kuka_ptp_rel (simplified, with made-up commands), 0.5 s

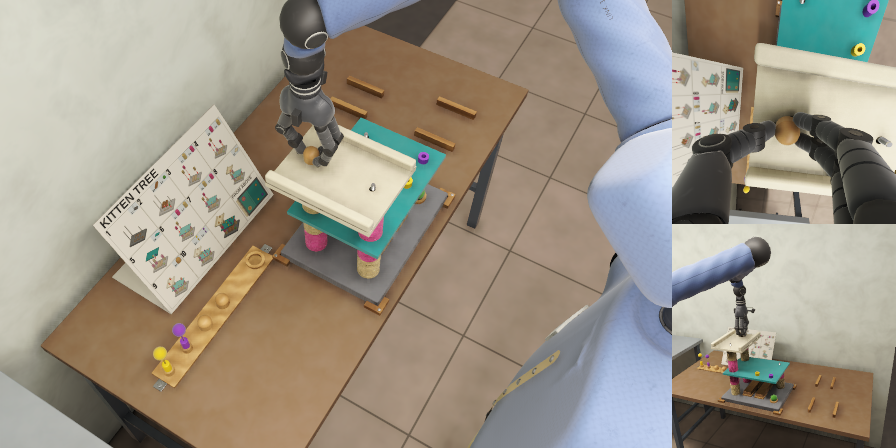R joints 114 33 -121 102 -69 15 -39, 783 -204 380, 0 0 -100, -97 -26 0, 22, tips 0 -21 175, 15 21 177, -15 25 178. Torso joints 794. Base. Camera 112 475 1501, 37 -42 -83, -76 -65 -1

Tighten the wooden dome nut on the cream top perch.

PTP_REL {A1 -2.97, A2 1.78, A3 4.83, A4 -0.27, A5 -3.86, A6 -1.63, A7 51.08}
GRIP(7.1)
SET_thumb({thumb_x 0.0, thumb_y -3.2, thumb_z 0.4})
SET_index({index_x 0.0, index_y 1.6, index_z 0.3})
SET_middle({middle_x 0.0, middle_y 1.3, middle_z 1.0})
SET_torso({t1 -0.8})
